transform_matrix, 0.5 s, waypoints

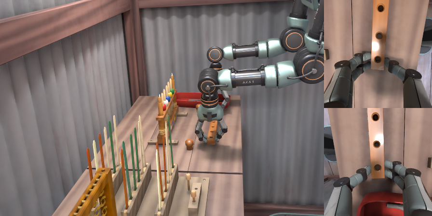R 435 -151 29, 0 22 -98, 100 0 0, 24, tips 0 -21 145, 12 20 147, -12 20 146. L 436 145 30, 0 -21 -98, -100 0 0, 23, tips 0 20 145, 12 -21 147, -12 -21 147. Base. Camera 346 1371 613, 20 -92 -35, -98 -19 -7
right matrix: -0.002 1.000 -0.002 0.435 0.976 0.003 0.220 -0.151 0.220 -0.002 -0.976 0.029; gripper: 0.024; thumb: 0.000 -0.021 0.145; index: 0.012 0.020 0.147; middle: -0.012 0.020 0.146
left matrix: 0.000 -1.000 0.000 0.436 -0.977 0.000 -0.214 0.145 0.214 0.000 -0.977 0.030; gripper: 0.023; thumb: 0.000 0.020 0.145; index: 0.012 -0.021 0.147; middle: -0.012 -0.021 0.147
base: 0.000 0.000 0.000

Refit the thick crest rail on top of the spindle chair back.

right matrix: -0.003 1.000 -0.003 0.550 0.976 0.003 0.220 -0.150 0.220 -0.002 -0.976 0.191; gripper: 0.009; thumb: 0.000 -0.010 0.141; index: 0.012 0.012 0.143; middle: -0.012 0.013 0.144
left matrix: 0.000 -1.000 -0.001 0.549 -0.977 0.001 -0.214 0.145 0.214 0.001 -0.977 0.192; gripper: 0.009; thumb: 0.000 0.009 0.141; index: 0.012 -0.011 0.144; middle: -0.012 -0.012 0.144
base: 0.000 0.000 -0.001
